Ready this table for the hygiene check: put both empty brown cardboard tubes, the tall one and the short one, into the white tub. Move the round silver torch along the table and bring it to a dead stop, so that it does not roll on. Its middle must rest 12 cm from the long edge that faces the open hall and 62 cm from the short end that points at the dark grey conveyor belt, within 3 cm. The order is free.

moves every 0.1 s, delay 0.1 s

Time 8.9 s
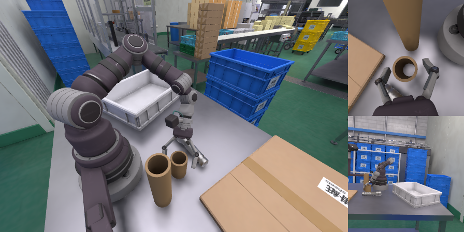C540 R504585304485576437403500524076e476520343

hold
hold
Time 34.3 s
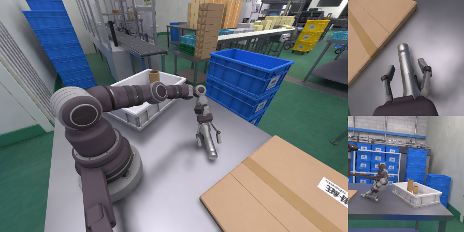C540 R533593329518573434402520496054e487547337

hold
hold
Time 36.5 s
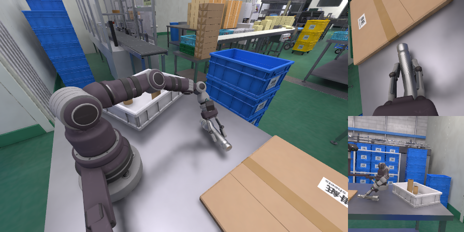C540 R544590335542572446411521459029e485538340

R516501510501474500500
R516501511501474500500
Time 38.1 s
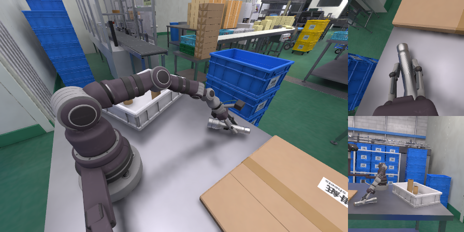C540 R562592348568573491466521408029e490537335

R501503501
hold
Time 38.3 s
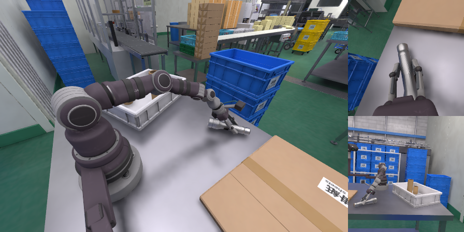C540 R563593348568573491466521408029e491539335

hold
hold
R500501500500500500527
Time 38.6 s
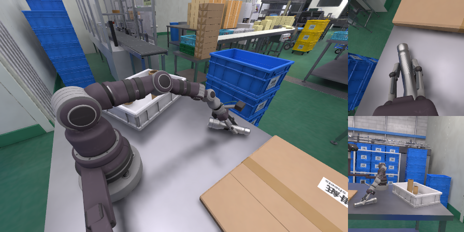C540 R563593348568573491466521408029e491539334

hold
hold
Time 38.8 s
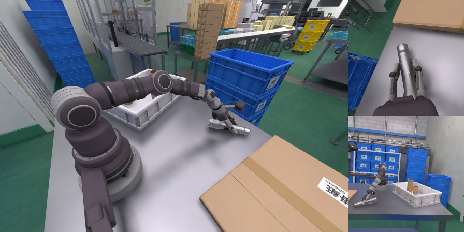C540 R563593348568573491466521408029e491539334

hold
hold
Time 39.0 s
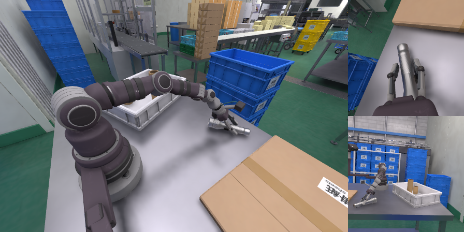C540 R563593348568573491466521408041e491539334

hold
hold
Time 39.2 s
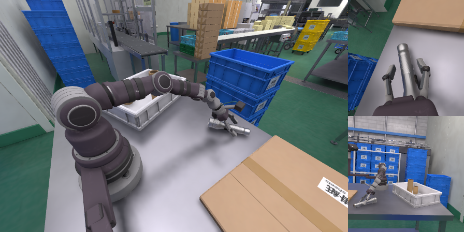C540 R563593348568573491466521408056e491539334

hold
R499494500500500500536
R497487501
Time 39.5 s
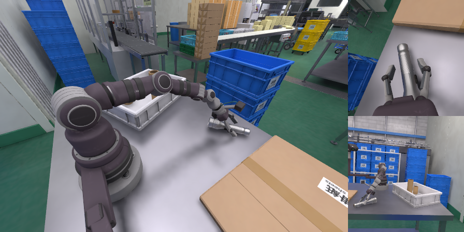C540 R563593348568573491466521408056e491539334

R493474501
R489462501
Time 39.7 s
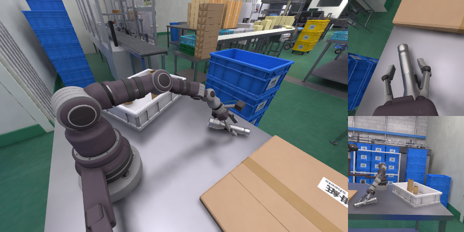C540 R562592348568573491466521408056e490538335

R485450502
R483444502
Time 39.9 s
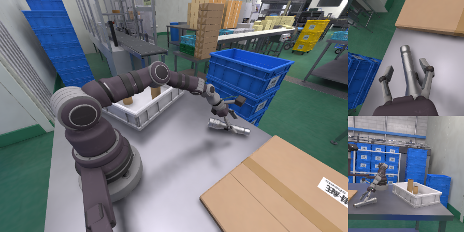C540 R561587348568573491466521408068e489532336

R483444502
R484448502
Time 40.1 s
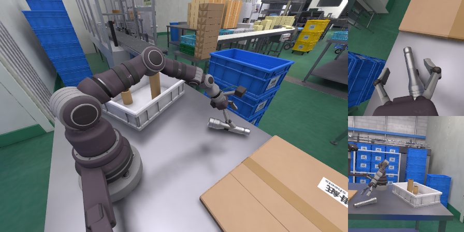C540 R558578349568573491466521408085e485524337

R487456502
R489465501
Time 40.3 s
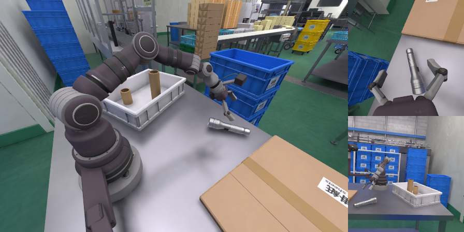C540 R556569349568573491466521408092e482517337

R493475501
R495483501
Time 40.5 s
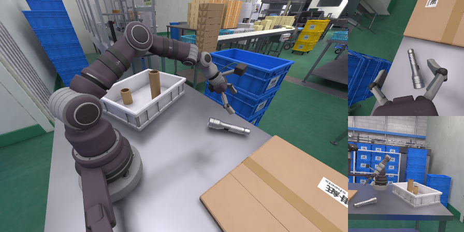C540 R554563349568573491466521408092e479513337

hold
R499495500
